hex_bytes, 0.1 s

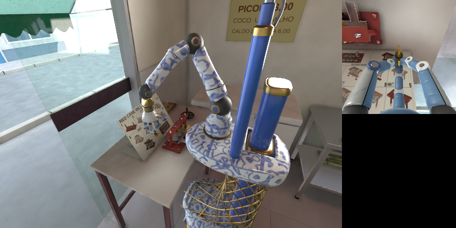R -130 569 729, 3 100 -1, -83 2 -55, 1, tips 0 -9 146, 8 5 146, -6 3 146. Base. Camera 772, -2 53 85, 100 4 0

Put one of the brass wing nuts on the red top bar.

7FE7FC7FF800800800FFF8008008008008008008008008007E86D0800
